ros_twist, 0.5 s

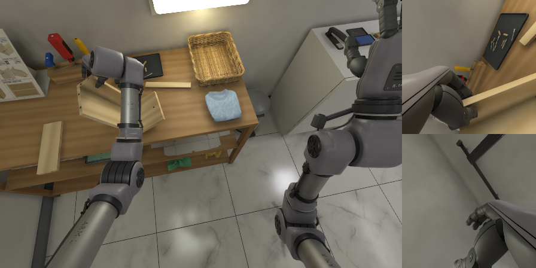R 526 -286 1330, 100 -6 -1, 2 14 99, 68, tips 14 5 124, 24 88 126, 5 88 125, -14 88 121, -37 89 109. L 662 385 1012, -15 59 -79, -97 -25 0, 8, tips 15 -35 123, 21 -58 126, 5 -57 126, -12 -56 122, -29 -52 109. Base. Head 0 66. Camera 220 0 1528, 41 0 -91, 0 -100 0

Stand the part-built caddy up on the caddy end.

right_twist: {linear: {x: 0.000, y: 0.000, z: 0.000}, angular: {x: 0.00, y: 0.00, z: 0.00}}
right_gripper: {position: 0.069}
right_thumb: {thumb_x: 0.000, thumb_y: 0.000, thumb_z: 0.000}
right_index: {index_x: 0.000, index_y: 0.000, index_z: 0.000}
right_middle: {middle_x: 0.000, middle_y: 0.000, middle_z: 0.000}
right_ring: {ring_x: 0.000, ring_y: 0.000, ring_z: 0.000}
right_little: {little_x: 0.000, little_y: 0.000, little_z: 0.000}
left_twist: {linear: {x: 0.028, y: -0.142, z: -0.006}, angular: {x: 0.58, y: 0.13, z: -0.09}}
left_gripper: {position: 0.000}
left_thumb: {thumb_x: 0.000, thumb_y: 0.000, thumb_z: 0.000}
left_index: {index_x: 0.000, index_y: 0.003, index_z: -0.002}
left_middle: {middle_x: 0.000, middle_y: 0.000, middle_z: 0.000}
left_ring: {ring_x: -0.002, ring_y: -0.001, ring_z: 0.001}
left_little: {little_x: 0.000, little_y: 0.000, little_z: 0.000}
cmd_vel: {linear: {x: 0.000, y: 0.000}, angular: {z: 0.000}}
head: {pan: 0.00, tilt: 0.00}
